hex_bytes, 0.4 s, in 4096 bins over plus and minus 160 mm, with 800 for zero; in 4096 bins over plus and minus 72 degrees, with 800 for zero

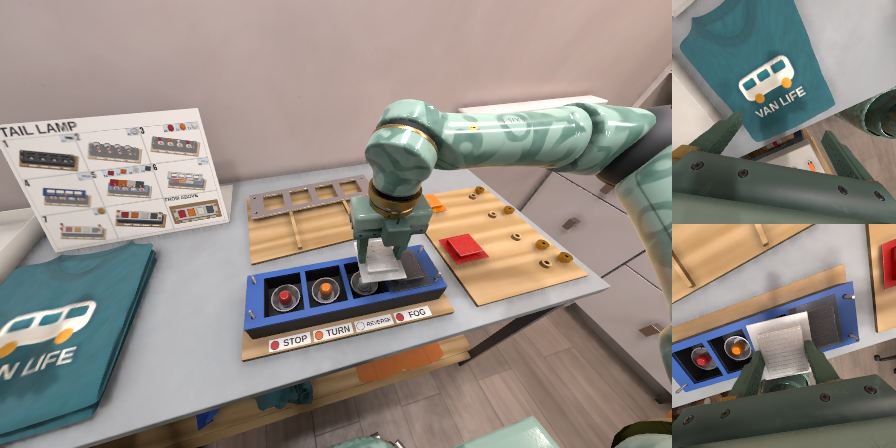R 80 329 245, 0 100 1, 99 0 11, 55. L -505 251 100, -1 100 0, 89 1 -45, 110. Base. Head -14 46. Camera 1244, 0 72 70, 100 0 0

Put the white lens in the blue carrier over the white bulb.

7DD72C8D0800801789929800800800800800800000800800800800800
